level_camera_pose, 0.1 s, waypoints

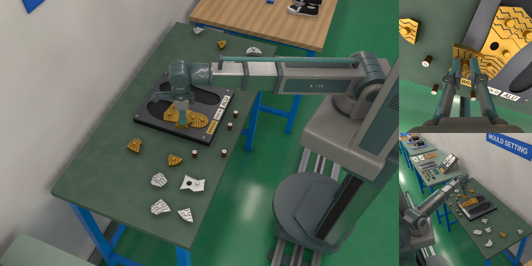R -70 1049 884, 0 100 0, -8 0 100, 13. Base. Camera 2009, 0 79 61, 100 1 0
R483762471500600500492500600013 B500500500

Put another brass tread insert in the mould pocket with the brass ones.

R474762487500600500558500582000
